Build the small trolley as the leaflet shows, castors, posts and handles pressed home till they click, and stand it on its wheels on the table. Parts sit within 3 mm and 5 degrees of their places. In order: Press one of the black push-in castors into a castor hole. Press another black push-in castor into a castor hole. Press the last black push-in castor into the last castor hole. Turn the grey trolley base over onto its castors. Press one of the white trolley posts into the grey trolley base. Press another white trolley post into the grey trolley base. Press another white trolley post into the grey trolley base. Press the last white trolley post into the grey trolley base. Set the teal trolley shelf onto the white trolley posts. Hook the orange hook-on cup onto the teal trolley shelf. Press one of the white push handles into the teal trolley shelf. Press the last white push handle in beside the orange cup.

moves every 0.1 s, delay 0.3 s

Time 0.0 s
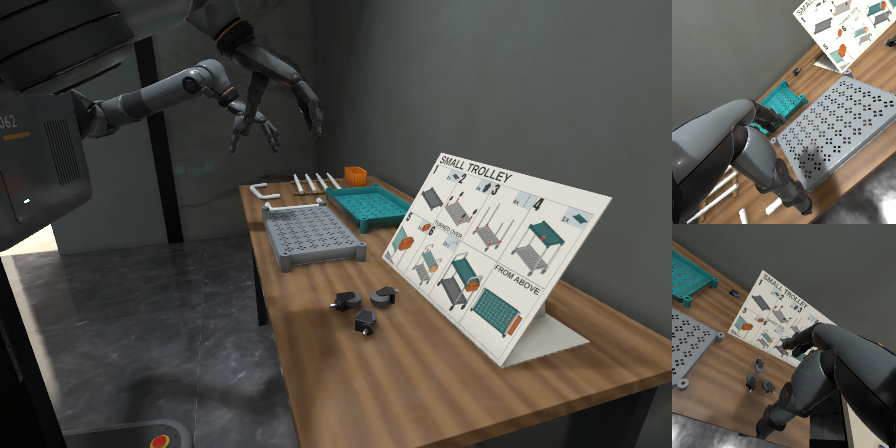C520 R478517412501600500599499516096t517487622i529606624m506607625r482607621e451490320 L443541512500600500401500485096t517513622i529394623m506393625r482393621e333523515

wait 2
Lr501511501
Lr504542495
Lr505562468
Lr503550450
Lr501523458
Lr500504480
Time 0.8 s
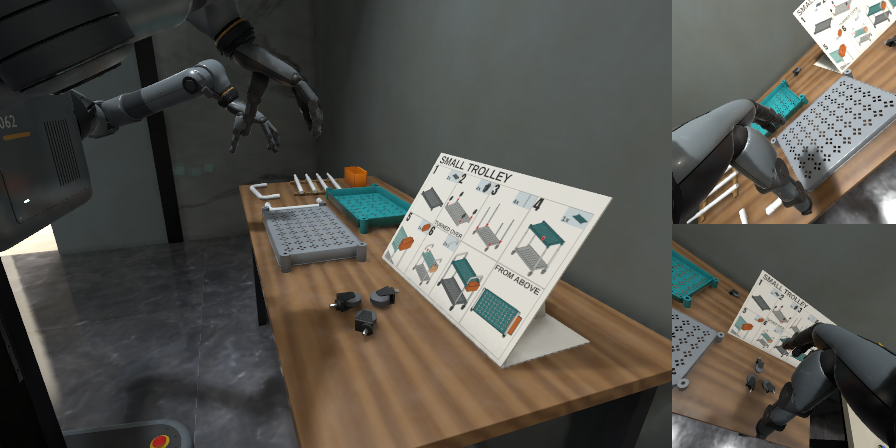C520 R478517412501600500599499516096t517487622i529606624m506607625r482607621e451490320 L443541512500600500401500485096t517513622i529394623m506393625r485424620e333523515

Lr500501493
Lm500501500r500499495
R501497488500502500500 L505509496495499499500t500494502i499506501m500506500
R504493470500506500500 L513522490488496497500t500489502i499511501m500512500
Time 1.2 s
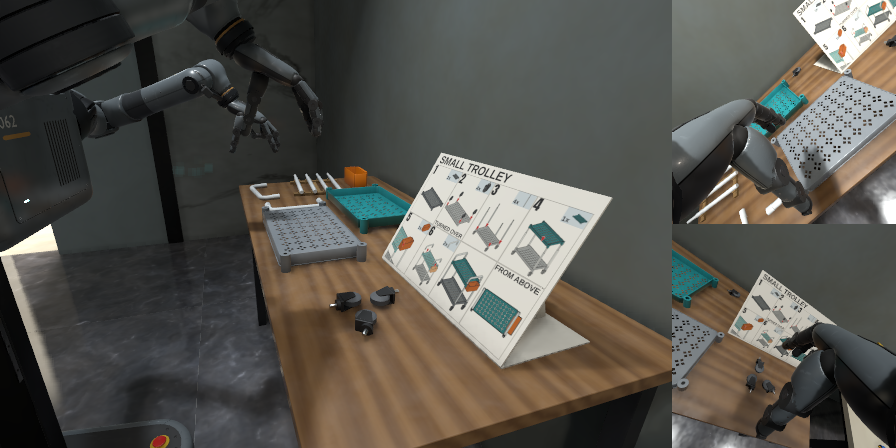C520 R478517412501600500599499516096t517487622i529606624m506607625r482607621e451490320 L443541512500600500401500485096t517513622i529394623m506393625r487461571e333523515

R506491457500508500500 L518531485484495495500t500488501i499511500m500512500
R506491454500509501500 L520533483483495494500t500488500i499512500m500512500
R505491454500509501500 L524534480482495495500t500490500i499512500m500512500
R505490456499509500500 L528534476482496495500t500494500i499506500m500506500
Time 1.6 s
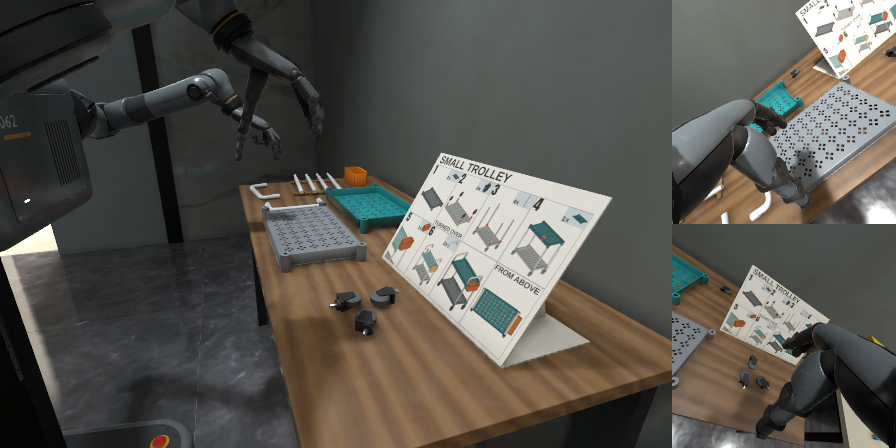C520 R478516406501600500599499512096t517487622i529606624m506607625r482607621e449490316 L446546510502600491402500482091t517507624i528401625m506399625r487460567e334523515

R506490456499509500500 L531532472483497496500t500494500i500505500m500505500
R506490456500509500500 L532530469484498496500i500502500m500503500
R504493466500506501500 L533526466486499497500t500495500i500503500r500500499
R502497485 L533523463487500497500t500485499i499509500m500508499r500500497
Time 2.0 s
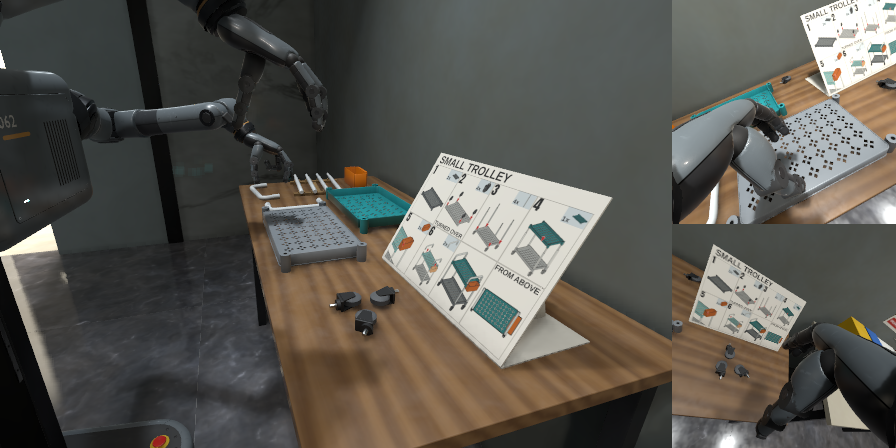C520 R481511384501600500600499497096t517487622i529606623m506607625r482607621e442489301 L458562499511592463403501475063t517494624i527415625m506414625r487460567e338527516

R501499498 L534521462489500498500t500497500i500502500m500502500r500500499
L534519461491501499500t500503500i500498500m500499500r500500501
L533515458494503499500
L532513455495504499500i500497500m500498500
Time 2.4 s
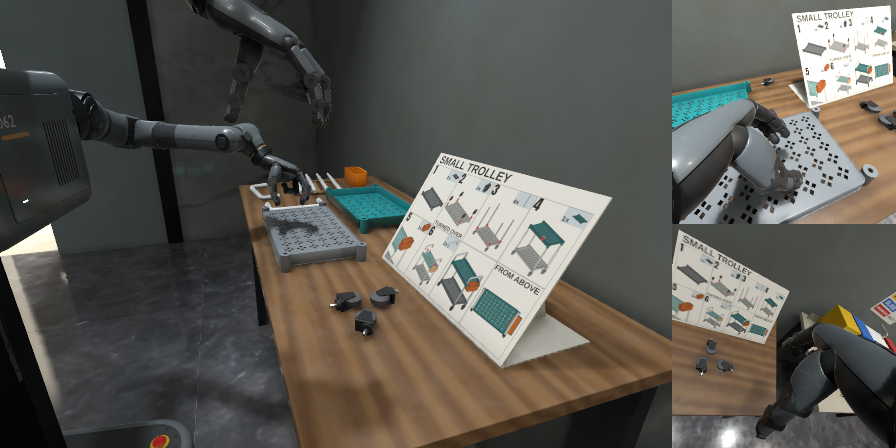C520 R482509372500600501599500490096t517487622i529606623m506607625r482607621e435489293 L471571485513584447403499474051t517486624i527420625m506418624r487460566e350531518

L531511454497504499500
L529510453498504500500
L528508452499505500500
L527506451501505500500
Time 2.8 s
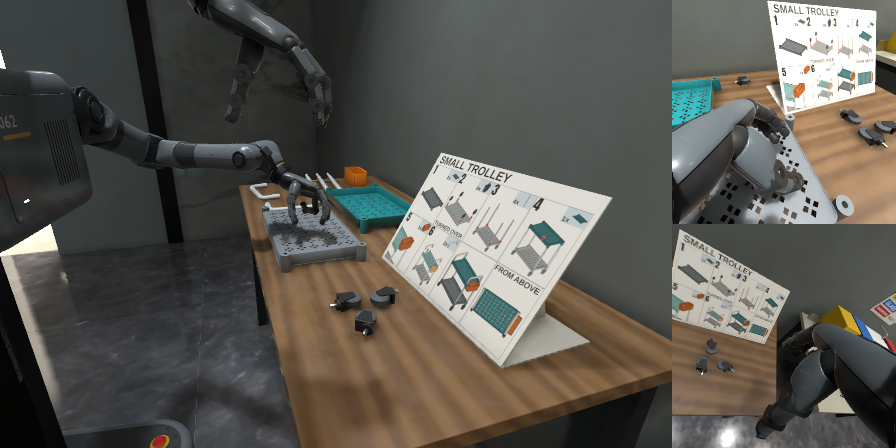C520 R483509373500600500600500490096t517487622i529606623m506607625r482607621e435489293 L487579465511578438402497479055t517489624i527417625m506417624r487460567e367545514

L526503449503506500500
L525502448504506499500
L524501448505507499500
L522500449507507499500
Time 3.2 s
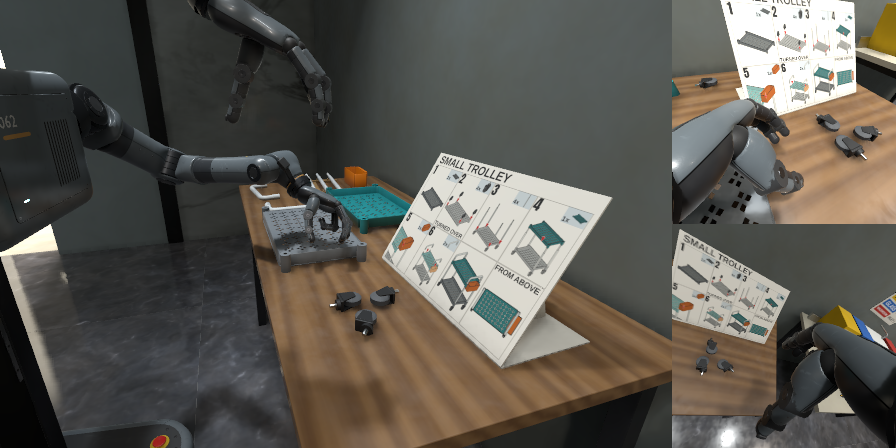C520 R483509373500600500600500490096t517487622i529606623m506607625r482607621e435489293 L498582444505578437401496487055t517489624i527417625m506417624r487460567e384554506

L520498447509507498500
L519497446511507498500
L518497446512508498500
L518496446512508498500
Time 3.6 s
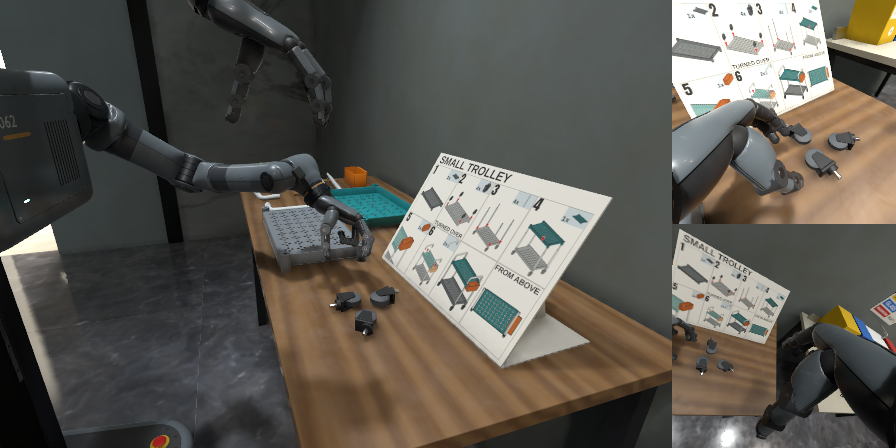C520 R483509373500600500600500490096t517487622i529606623m506607625r482607621e435489293 L508583422499583444400497498055t517489624i527417625m506417624r487460567e402557494

L513497460509506498500e527487471
L505498481
hold
hold
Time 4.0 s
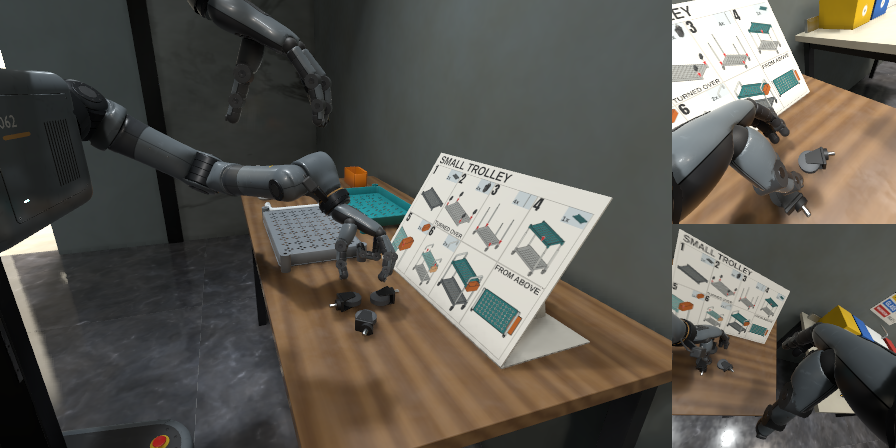C520 R483509373500600500600500490096t517487622i529606623m506607625r482607621e435489293 L515582402496591458400499508055t517489624i527417625m506417624r487460567e419553478

hold
hold
hold
R500500499
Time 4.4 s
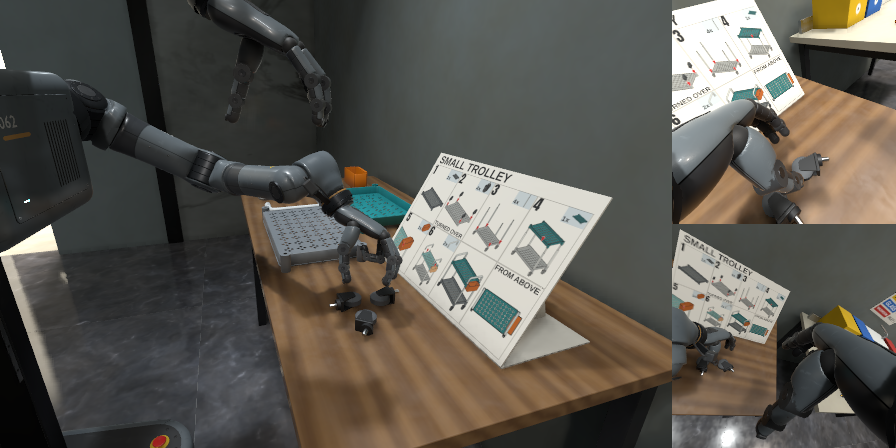C520 R482509373500600500600500490096t517487622i529606623m506607625r482607621e435489293 L516582398496592461400500510055t517489624i527417625m506417624r487460567e422551475

hold
hold
L500503498
L498516490500501500500
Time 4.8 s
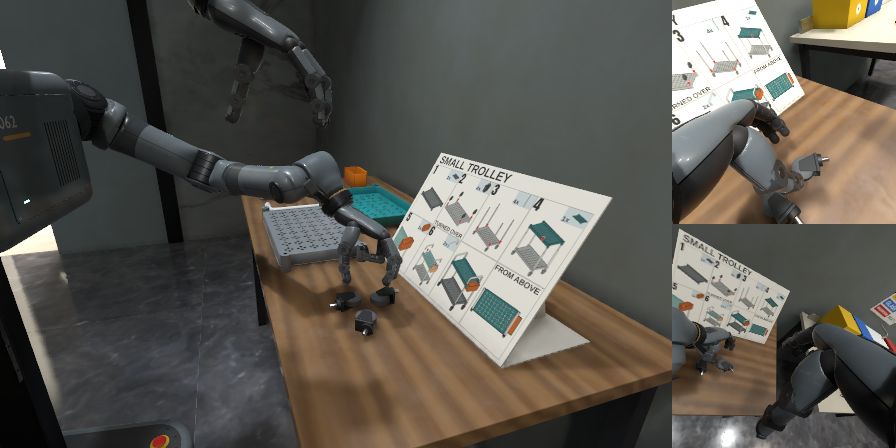C520 R483509373500600500600500490096t517487622i529606623m506607625r482607621e435489293 L516582398496592461400500510055t517489624i527417625m506417624r487460567e422551475

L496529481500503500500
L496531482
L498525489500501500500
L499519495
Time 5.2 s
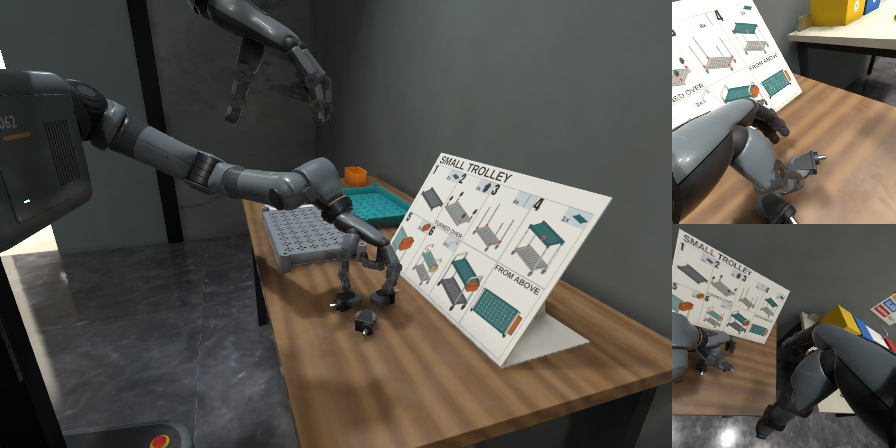C520 R483509373500600500600500490096t517487622i529606623m506607625r482607621e435489293 L516586395496592461401500511055t517489624i527417625m506417624r487460567e422552473

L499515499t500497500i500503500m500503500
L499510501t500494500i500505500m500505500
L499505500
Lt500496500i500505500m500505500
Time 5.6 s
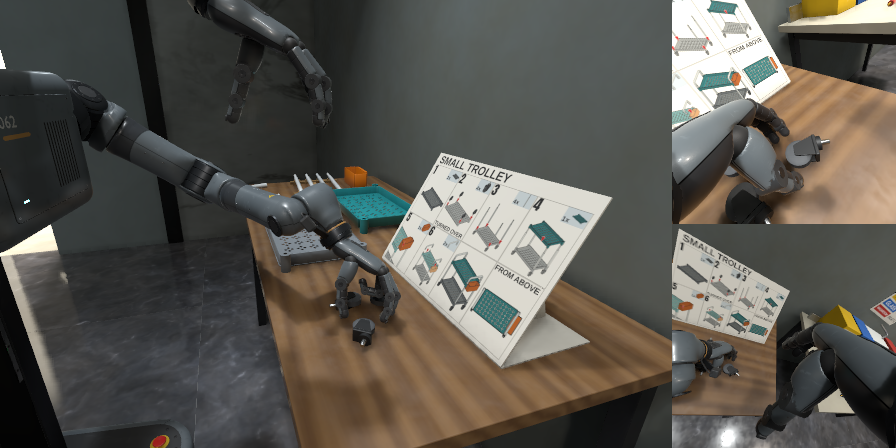C520 R483509373500600500600500490096t517487622i529606623m506607625r482607621e435489293 L515597391495592461401500513055t517489624i527417625m506417624r487460567e421556468

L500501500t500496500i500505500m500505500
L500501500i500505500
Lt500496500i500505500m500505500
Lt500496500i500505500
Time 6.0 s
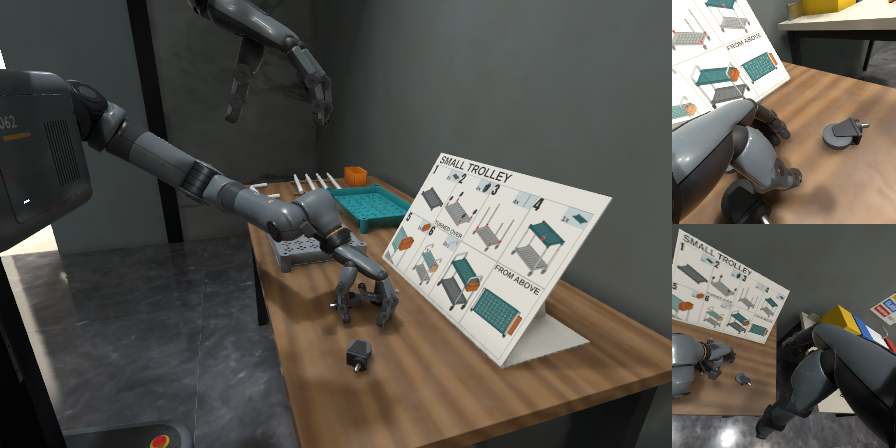C520 R483509373500600500600500490096t517487622i529606623m506607625r482607621e435489293 L515599391495592461401500513044t517483624i526423625m506423624r487460567e420557468

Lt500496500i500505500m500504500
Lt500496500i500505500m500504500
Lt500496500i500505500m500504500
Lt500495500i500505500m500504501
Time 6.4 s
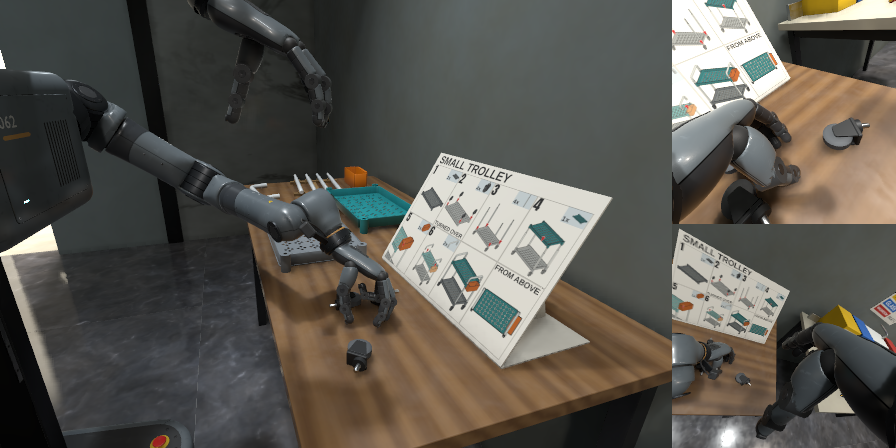C520 R483509373500600500600500490096t517487622i529606623m506607625r482607621e435489293 L515599391495592461401500513033t517479624i526430625m506427624r487460567e420557468

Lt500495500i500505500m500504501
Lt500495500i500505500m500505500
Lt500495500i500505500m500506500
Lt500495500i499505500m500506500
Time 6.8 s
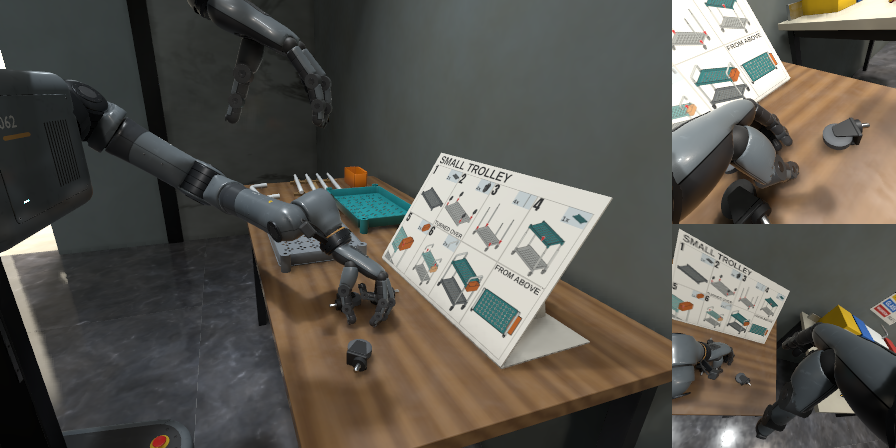C520 R483509373500600500600500490096t517487622i529606623m506607625r482607621e435489293 L515599391495592461401500513023t517473624i525436625m506431625r487460567e420557468

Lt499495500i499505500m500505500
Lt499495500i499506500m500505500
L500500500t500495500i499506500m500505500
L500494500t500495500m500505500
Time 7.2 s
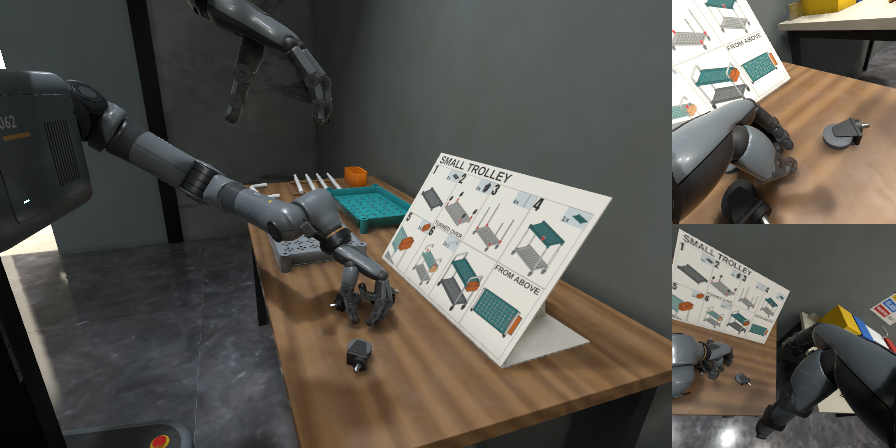C520 R483509373500600500600500490096t517487622i529606623m506607625r482607621e435489293 L515599391495592461401500513011t517467624i524442625m506438625r487460567e420557468

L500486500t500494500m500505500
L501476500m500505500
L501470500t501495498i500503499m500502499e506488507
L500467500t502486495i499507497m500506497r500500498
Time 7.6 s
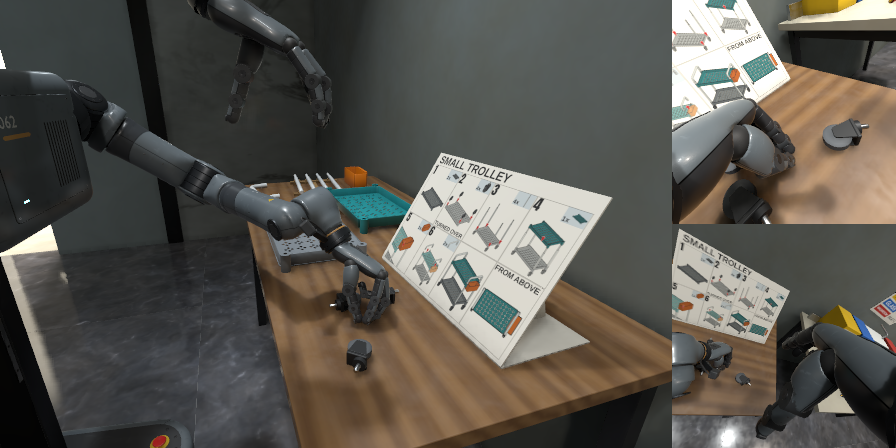C520 R483509373500600500600500490096t517487622i529606623m506607625r482607621e435489293 L515597391495592461401500513000t517462624i524448625m506444625r487460567e420557468

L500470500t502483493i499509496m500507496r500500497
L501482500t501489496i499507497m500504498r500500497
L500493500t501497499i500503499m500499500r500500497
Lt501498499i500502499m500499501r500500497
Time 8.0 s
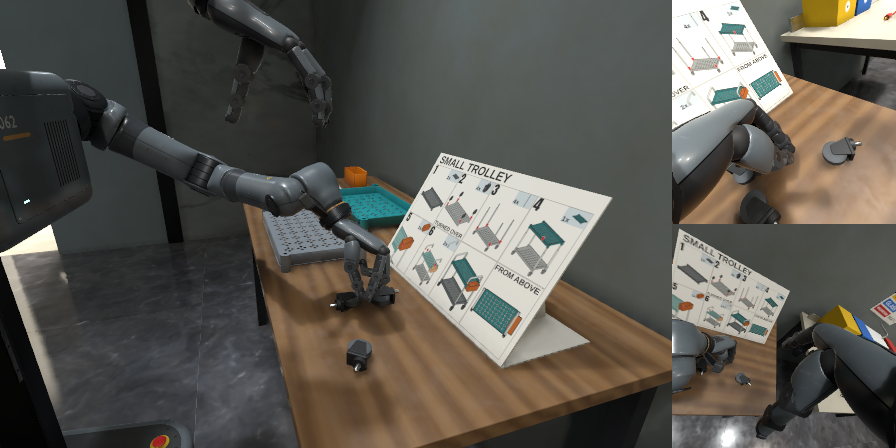C520 R483509373500600500600500490096t517487622i529606623m506607625r482607621e435489293 L515584391495592461401500513000t516457623i524448625m506449623r487460565e422553471

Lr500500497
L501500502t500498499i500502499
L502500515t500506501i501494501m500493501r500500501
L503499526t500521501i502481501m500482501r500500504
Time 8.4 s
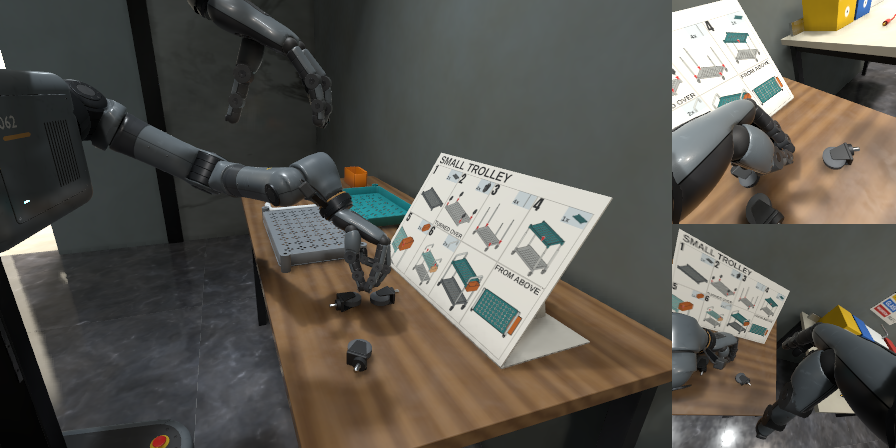C520 R483509373500600500600500490096t517487622i529606623m506607625r482607621e435489293 L515581391495592462401500513000t516458623i524447625m506448624r487460561e423551471

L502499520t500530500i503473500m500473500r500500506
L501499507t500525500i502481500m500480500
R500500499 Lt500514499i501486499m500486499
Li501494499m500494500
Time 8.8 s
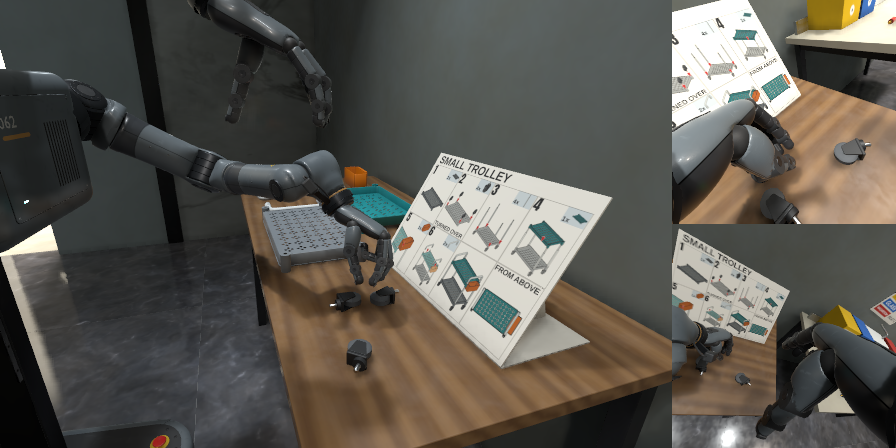C520 R483509373500600500600500490096t517487622i529606623m506607625r482607621e435489293 L516581398495592461401500513018t516470624i525435626m506436625r487460563e422551474

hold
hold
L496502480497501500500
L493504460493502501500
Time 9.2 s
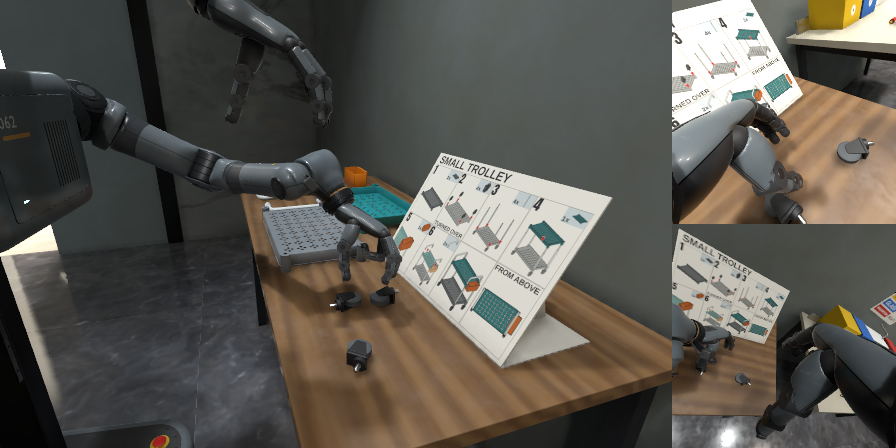C520 R483509373500600500600500490096t517487622i529606623m506607625r482607621e435489293 L516581398495592461401500513055t516489623i527417625m506418624r487460566e422551475

L492504451492502501500
L493504455492502501500
L495502472
hold
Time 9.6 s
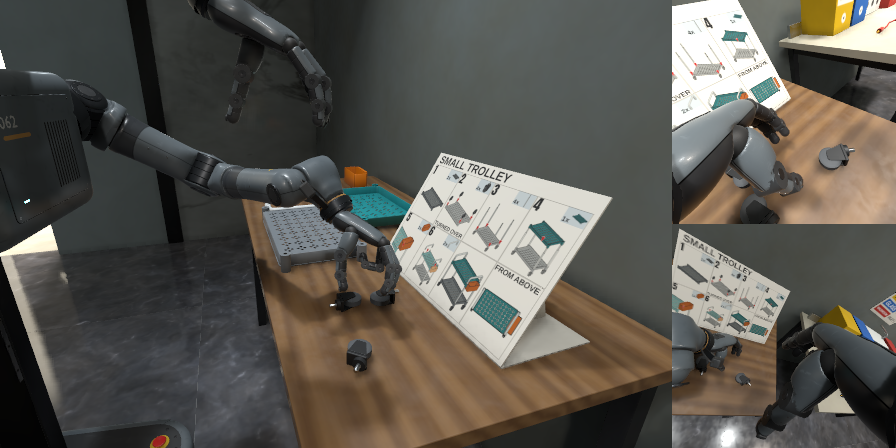C520 R483509373500600500600500490096t517487622i529606623m506607625r482607621e435489293 L514582387493589456401500515056t516490623i527417625m506417625r487460566e422552471

hold
L500500501
L499502498
L497514487e500502493
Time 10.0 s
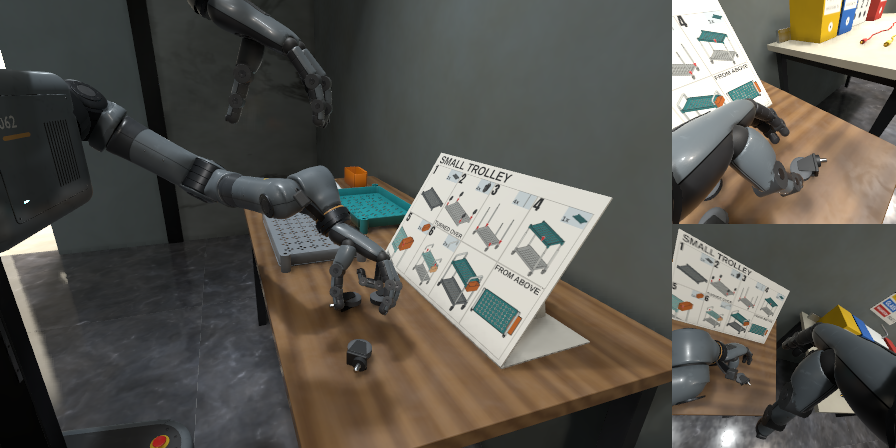C520 R483509373500600500600500490096t517487622i529606623m506607625r482607621e435489293 L513583377492587451401500516056t516490623i527417625m506417625r487460566e423554464

L495527478
L495529480500501500500
L497525487
L498520495
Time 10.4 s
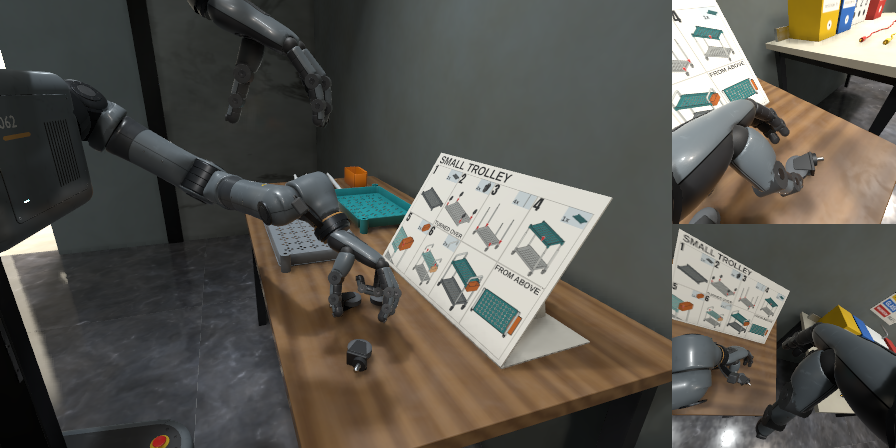C520 R483509373500600500600500490096t517487622i529606623m506607625r482607621e435489293 L512587374492587451401500516056t516490623i527417625m506417625r487460566e423555463

L499515499t501496500i500503500m500503500
L500509500t501494500i500505500m500505500
L500505500t500494500i500505500m500505500
L499503500t500496500i500505500m500505500
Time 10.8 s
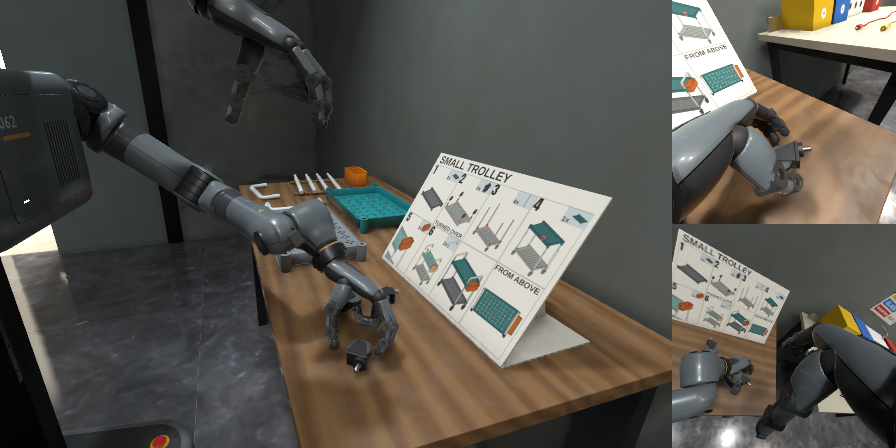C520 R483509373500600500600500490096t517487622i529606623m506607625r482607621e435489293 L511597369491587451401500517056t516490623i527417625m506417625r487460566e422558458

Lt500496500i500505500m500505500
Li500505500m500505500
Lt500497500i500505500m500505500
Lt500497500i500505500m500505500
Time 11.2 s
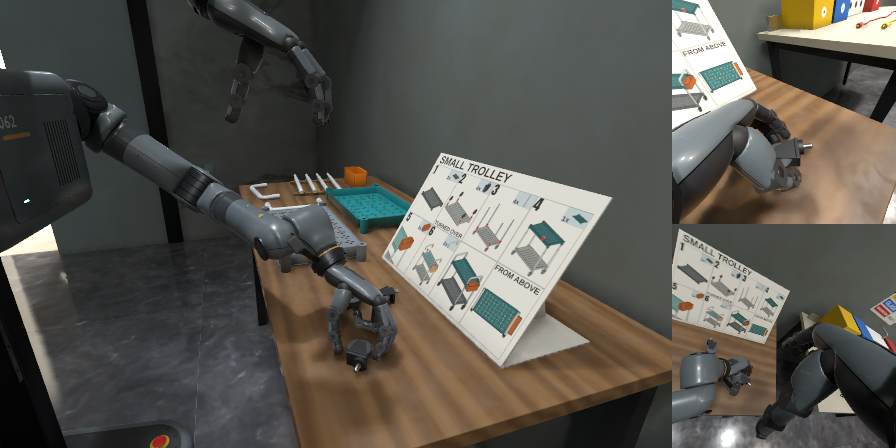C520 R483509373500600500600500490096t517487622i529606623m506607625r482607621e435489293 L511598369492587451401501517044t517483623i526423625m506422625r487460566e422559457

Lt500497500i500505500m500505500
Lt500497500i500505500m500505500
Lt500497500i500505500m500505500
Lt500501500i500505500m500501500
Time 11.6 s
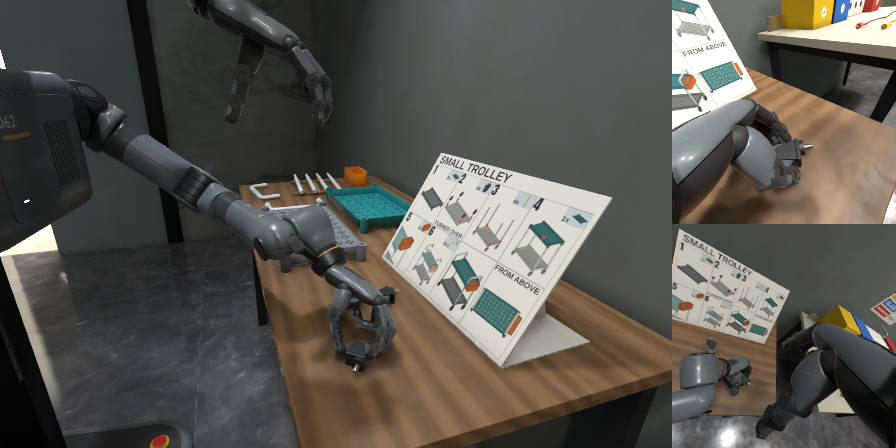C520 R483509373500600500600500490096t517487622i529606623m506607625r482607621e435489293 L511599369492587451401501517035t517480623i526430625m506426625r487460566e422559457

Li500505500
Lt500492499i500502499m500504499
Lt502477495i499507498m500511497r500500498
Lt503465488i499513495m500517494r500500497
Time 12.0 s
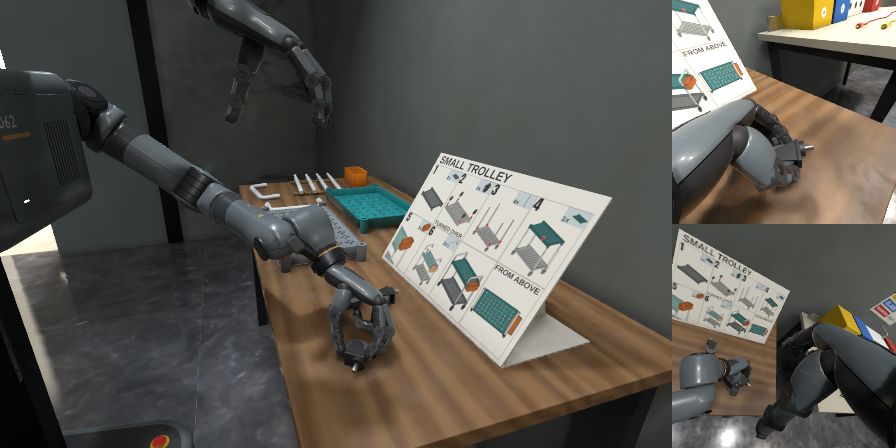C520 R483509373500600500600500490096t517487622i529606623m506607625r482607621e435489293 L511599369492587451401501517032t517480623i525435625m506428625r487460566e422559457

Lt504466487i499516494m500519493
Lt503467487i499517494m500521493r500500497
L500501500r500500497
L500495500t504466487i499517494m500521493r500500497
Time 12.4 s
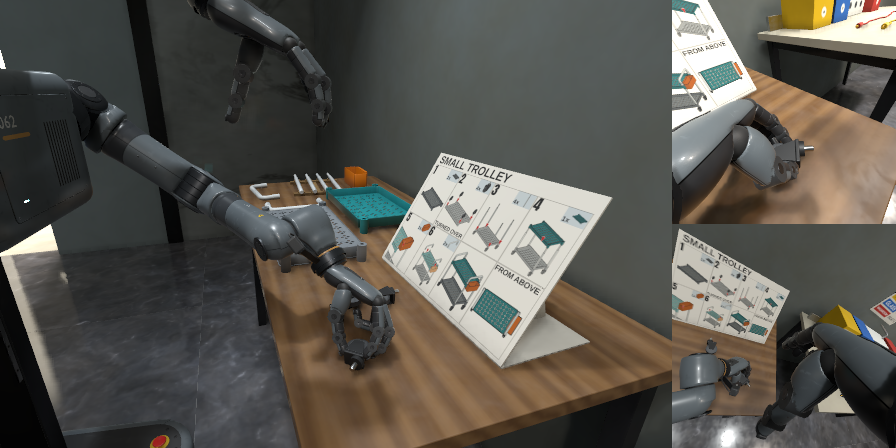C520 R483509373500600500600500490096t517487622i529606623m506607625r482607621e435489293 L511599369492587451401501517024t517474623i525437624m506428624r487460564e422559457

L500487500t504466486r500500497
L500476500t504468488i499514495m500519493
L500470501t503474492i499510497m500514495r500499497
L501467501t503475492
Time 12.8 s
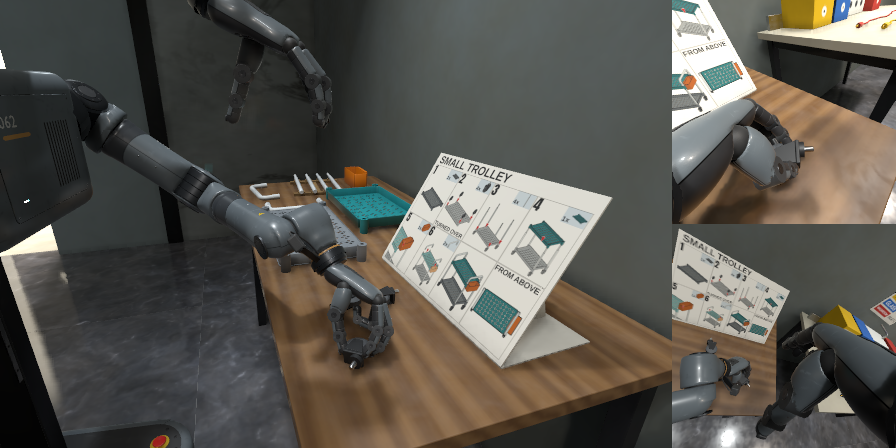C520 R483509373500600500600500490096t517487622i529606623m506607625r482607621e435489293 L511597369491587451401500517023t517474623i525439624m506430624r487459561e422559457

L501470500
L500481500r500499499
L500493500
hold
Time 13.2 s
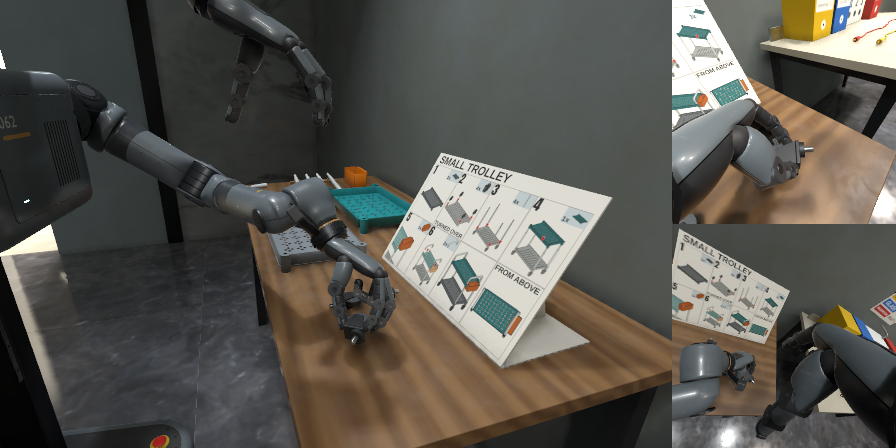C520 R483509373500600500600500490096t517487622i529606623m506607625r482607621e435489293 L511585369492587451401500517024t516475623i525439624m506430624r487459557e424556459

hold
L500498514507500497500e501495511
L500497529514499494500e501492519
L500496535516499492500t503472491m500515495
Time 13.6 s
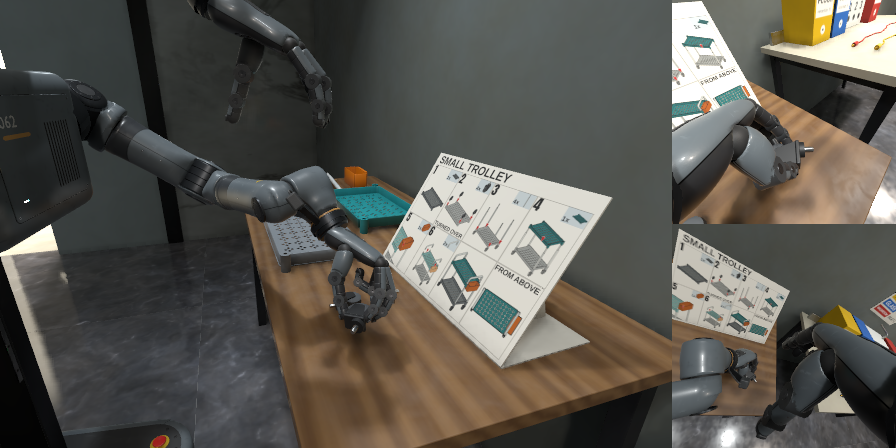C520 R483509373500600500600500490096t517487622i529606623m506607625r482607621e435489293 L511582369491587451401500517024t516475623i525439624m506430624r486458557e425554459

L500496534517500492500t504469489i499512496m500517494
L500496533517500493500t504466486i499514494m500518493
L501496533517499493500t505464485i499515494m500519492
L501497533517499492500t505462485i499517494m500521492
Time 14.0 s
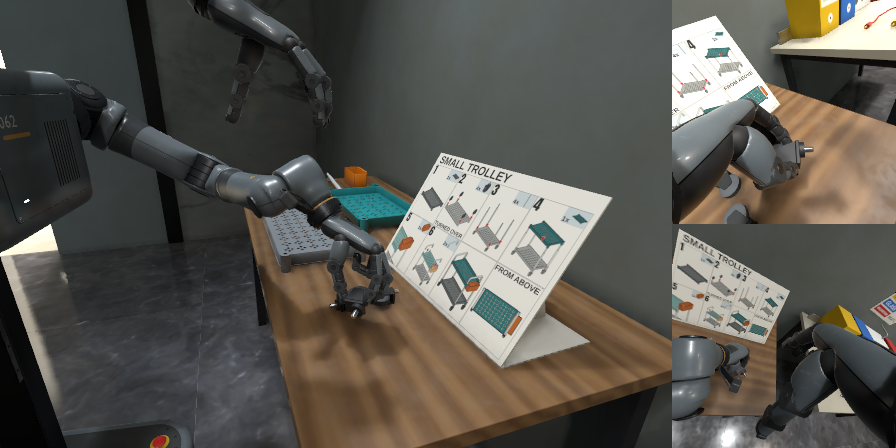C520 R483509373500600500600500490096t517487622i529606623m506607625r482607621e435489293 L511581382501595468402506516023t516475623i525439624m506430624r486458557e425552466

L500497533517499492500t505463485i499516494
L500498533517499493500t505465487i499515495m500519494r500499499e498490517
L500498534517499493500t504470490i499511496m500516495
L500498534517499493500t505467488i499513496m500518494
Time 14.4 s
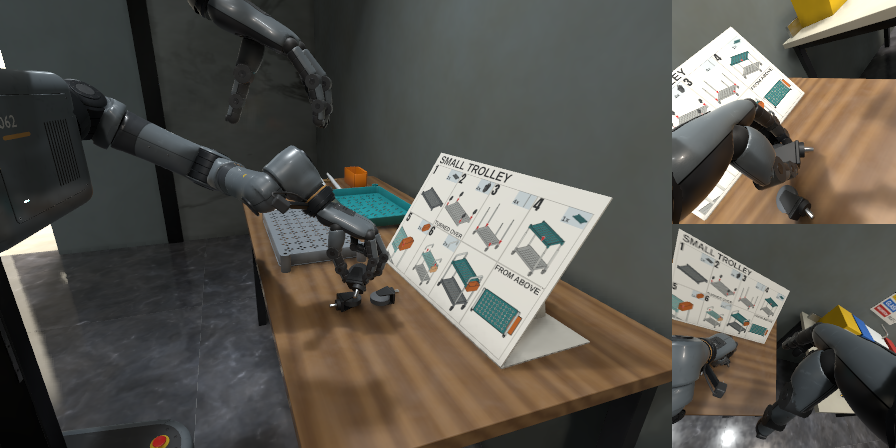C520 R483509373500600500600500490096t517487622i529606623m506607625r482607621e435489293 L512579397512599494402513517023t516475623i525440624m506431624r486458557e424549473

L500498534518499492500t505464485i499515494m500519492
L501498533518500492500t505465486
L501498533517500493500t504471490i499512496m500516494
L500499534517499493500i499511497m500515495e495492515
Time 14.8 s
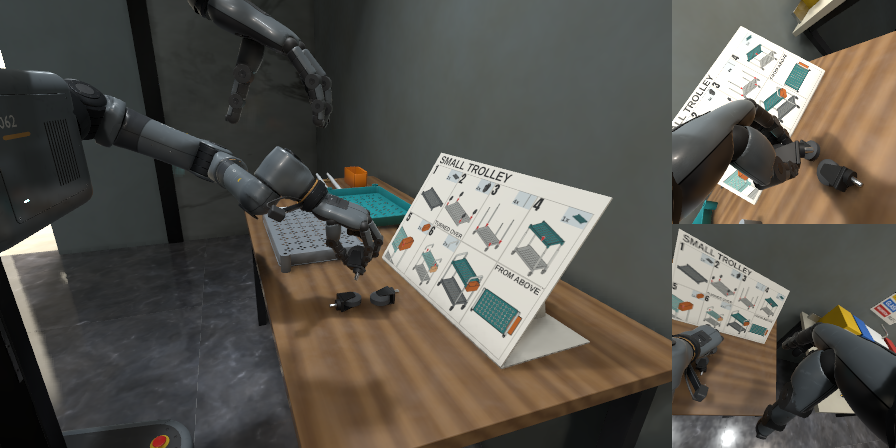C520 R483509373500600500600500490096t517487622i529606623m506607625r482607621e435489293 L513578411522596516404519519023t516475623i525440624m506431625r486457556e422546480

L500499534517499493500t505472491e494493514
L501499534517499492500i499511496e493494513
L501499534517499492500e493494513
L500500535517499493500e493494513
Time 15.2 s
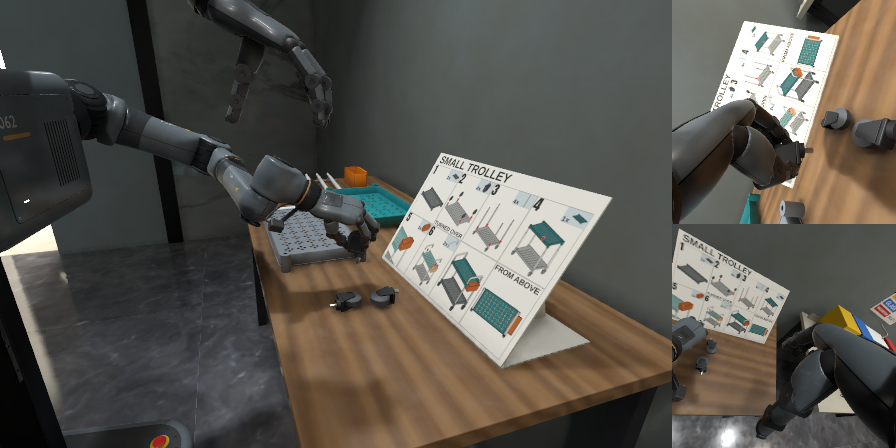C520 R483509373500600500600500490096t517487622i529606623m506607625r482607621e435489293 L513577429533584543406525524023t516475623i525439625m506431625r486457556e420543487

L501499534517499493500m500514495e493495512
L501499535517499492500e492496511
L501501533516499492500e492496510
L500509524512499495500
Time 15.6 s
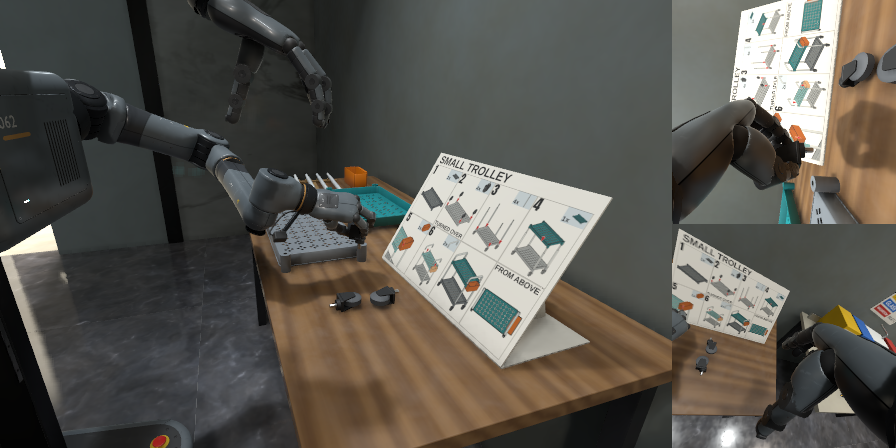C520 R483509373500600500600500490096t517487622i529606623m506607625r482607621e435489293 L514576444541566563409529530023t517475624i525440624m506432625r486457556e417541492

L500516513507500497500
L500513506503500499500
hold
hold
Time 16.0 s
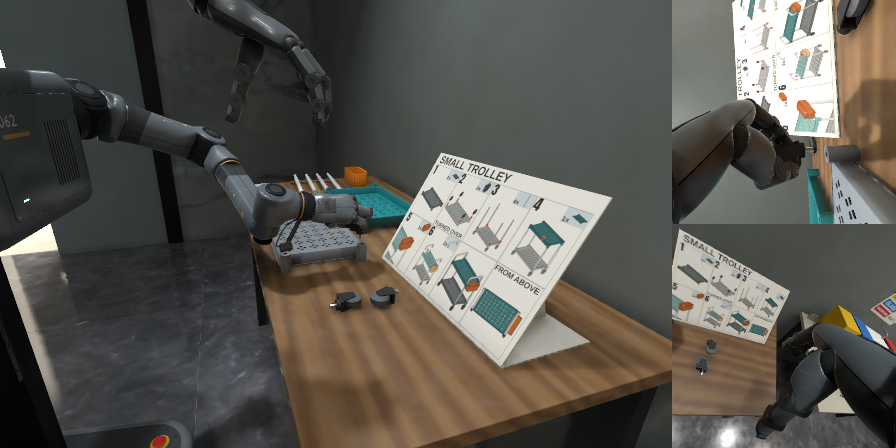C520 R483509373500600500600500490096t517487622i529606623m506607625r482607621e435488293 L514576456546549574411531534023t517475624i525440624m506432625r486457556e414539496

hold
hold
L503501503498500502500
L505502506496500503500
L504503505496500502500
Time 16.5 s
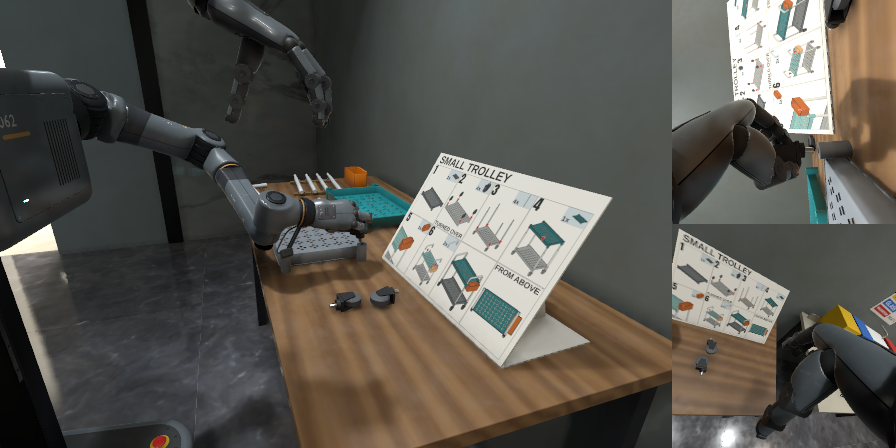C520 R483509373500600500600500490096t517487622i529606623m506607625r482607621e435489293 L515579458546547576412531535023t517475624i525440624m506432625r486457556e413541496

L501504502
L500504501
L500504500
L499505500
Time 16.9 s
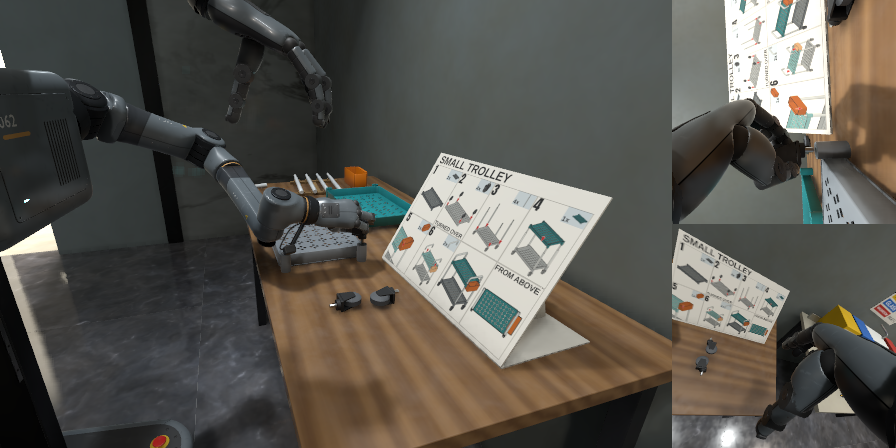C520 R483509373500600500600500490096t517487622i529606623m506607625r482607621e435489293 L516581459545551573411530534023t517475624i525440624m506432625r486457556e413540497

L499504500
hold
hold
L500500500
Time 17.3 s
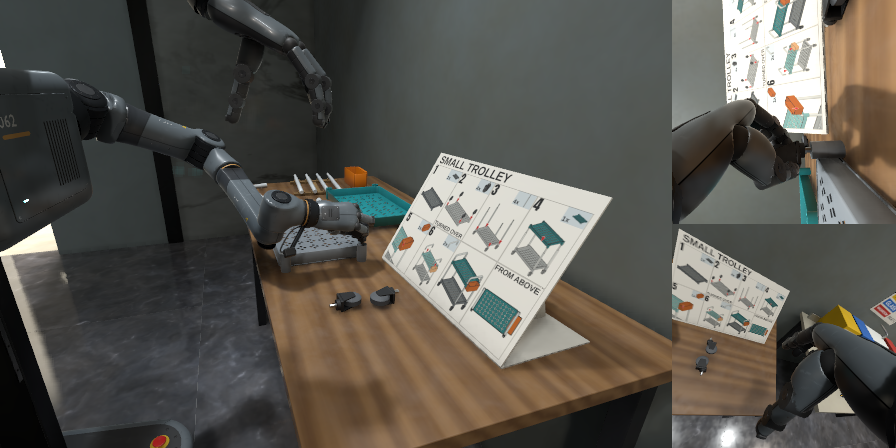C520 R483509373500600500600500490096t517487622i529606623m506607625r482607621e435489293 L516583459545551573411530534023t517475624i525440624m506432625r486457556e413541496

hold
L500501500
L500503500
L500506500
L500507500
L500506500
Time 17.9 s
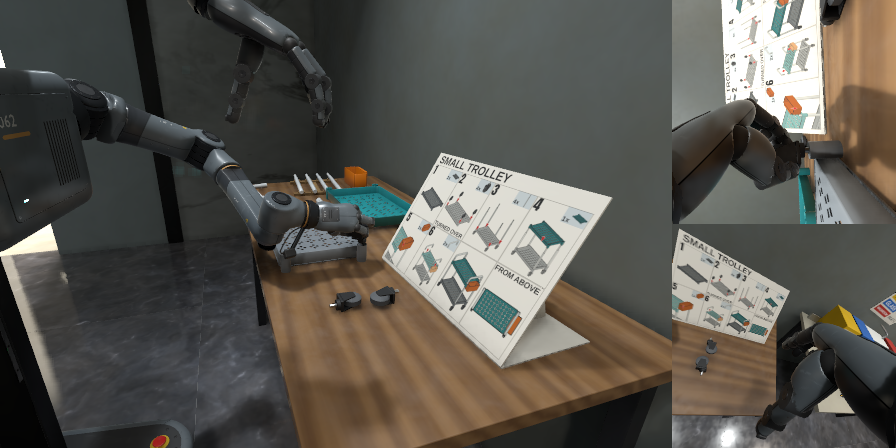C520 R483509373500600500600500490096t517487622i529606623m506607625r482607621e435489293 L516583460545551573411530534023t517475624i525440624m506432625r486457556e413541496

L499507499t504470489m500515494
L499509499t505466487i499513495m500517493
L499511500t506464485i499514494m500519492
L499512500t506462484i499515494m500520492
